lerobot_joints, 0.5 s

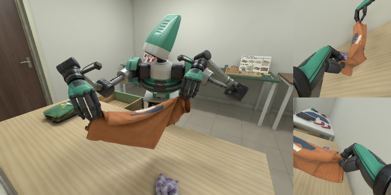R joints 84 22 -21 62 72 -80 -23, 704 -148 1058, 13 36 -92, 68 64 35, 0, tips 17 43 122, 21 59 125, 4 57 125, -12 53 122, -28 55 110. L joints 67 58 -23 136 66 -86 48, 464 145 1057, 21 -22 -95, -93 24 -27, 0, tips 15 -47 121, 21 -59 126, 3 -55 124, -12 -52 122, -28 -54 109. Torso joints 173. Base. Camera 1064 102 1286, -90 -19 -38, -21 98 -1
{"right_j1.pos": 83.7, "right_j2.pos": 22.0, "right_j3.pos": -21.1, "right_j4.pos": 61.8, "right_j5.pos": 71.6, "right_j6.pos": -80.0, "right_j7.pos": -23.5, "right_grip.pos": 0, "right_thumb_x.pos": 16.9, "right_thumb_y.pos": 43.1, "right_thumb_z.pos": 121.7, "right_index_x.pos": 21.2, "right_index_y.pos": 58.8, "right_index_z.pos": 125.4, "right_middle_x.pos": 3.9, "right_middle_y.pos": 57.0, "right_middle_z.pos": 124.6, "right_ring_x.pos": -12.2, "right_ring_y.pos": 52.6, "right_ring_z.pos": 121.7, "right_little_x.pos": -27.6, "right_little_y.pos": 54.9, "right_little_z.pos": 109.6, "left_j1.pos": 66.6, "left_j2.pos": 57.9, "left_j3.pos": -23.3, "left_j4.pos": 136.2, "left_j5.pos": 66.3, "left_j6.pos": -86.5, "left_j7.pos": 47.9, "left_grip.pos": 0, "left_thumb_x.pos": 15.1, "left_thumb_y.pos": -46.6, "left_thumb_z.pos": 121.4, "left_index_x.pos": 21.1, "left_index_y.pos": -58.6, "left_index_z.pos": 125.7, "left_middle_x.pos": 3.5, "left_middle_y.pos": -54.9, "left_middle_z.pos": 124.3, "left_ring_x.pos": -12.5, "left_ring_y.pos": -51.9, "left_ring_z.pos": 121.7, "left_little_x.pos": -27.6, "left_little_y.pos": -53.8, "left_little_z.pos": 109.4, "t1.pos": 173.4, "forward.pos": 0.0, "left.pos": 0.0, "turn_left.pos": 0.0}

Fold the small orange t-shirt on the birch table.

{"right_j1.pos": 83.4, "right_j2.pos": 16.9, "right_j3.pos": -20.6, "right_j4.pos": 56.8, "right_j5.pos": 70.8, "right_j6.pos": -72.0, "right_j7.pos": -25.9, "right_grip.pos": 0, "right_thumb_x.pos": 16.9, "right_thumb_y.pos": 54.8, "right_thumb_z.pos": 116.8, "right_index_x.pos": 20.4, "right_index_y.pos": 47.6, "right_index_z.pos": 121.4, "right_middle_x.pos": 4.3, "right_middle_y.pos": 53.4, "right_middle_z.pos": 122.6, "right_ring_x.pos": -12.2, "right_ring_y.pos": 53.3, "right_ring_z.pos": 121.7, "right_little_x.pos": -27.5, "right_little_y.pos": 54.9, "right_little_z.pos": 109.6, "left_j1.pos": 66.8, "left_j2.pos": 58.5, "left_j3.pos": -22.9, "left_j4.pos": 136.7, "left_j5.pos": 68.7, "left_j6.pos": -89.4, "left_j7.pos": 50.4, "left_grip.pos": 0, "left_thumb_x.pos": 17.2, "left_thumb_y.pos": -57.1, "left_thumb_z.pos": 116.4, "left_index_x.pos": 20.8, "left_index_y.pos": -48.4, "left_index_z.pos": 122.2, "left_middle_x.pos": 3.9, "left_middle_y.pos": -51.3, "left_middle_z.pos": 122.5, "left_ring_x.pos": -12.5, "left_ring_y.pos": -52.3, "left_ring_z.pos": 121.7, "left_little_x.pos": -27.5, "left_little_y.pos": -54.2, "left_little_z.pos": 109.4, "t1.pos": 173.4, "forward.pos": -0.1, "left.pos": 0.0, "turn_left.pos": 0.0}
